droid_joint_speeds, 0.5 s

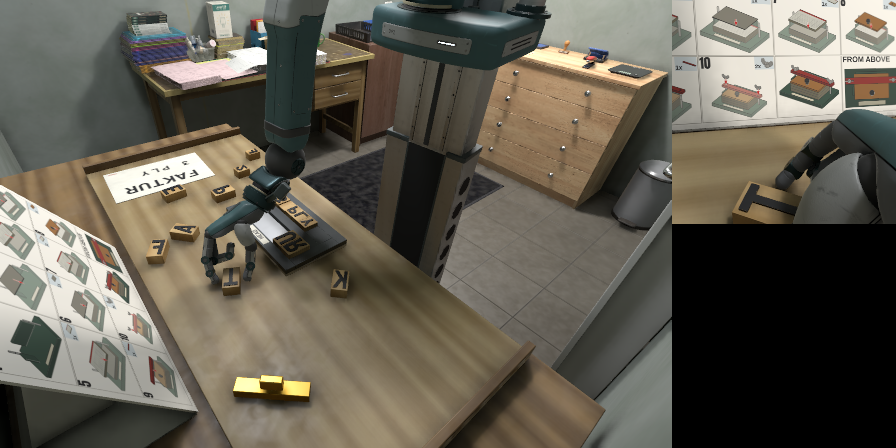R joints 1 80 93 -42 51, 656 23 34, 38 46 -80, 77 -64 -1, 26, tips 14 17 124, 15 73 126, 7 44 66. Torso joints 892. Camera 894 470 534, -60 -51 -62, -67 74 4

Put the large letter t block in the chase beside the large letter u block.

[-0.02, -0.28, 0.20, 0.06, -0.57, 0.53, 0.001, -0.004, 0.000, 0.000, 0.009, 0.000, 0.000, 0.001, 0.010, 0.000]
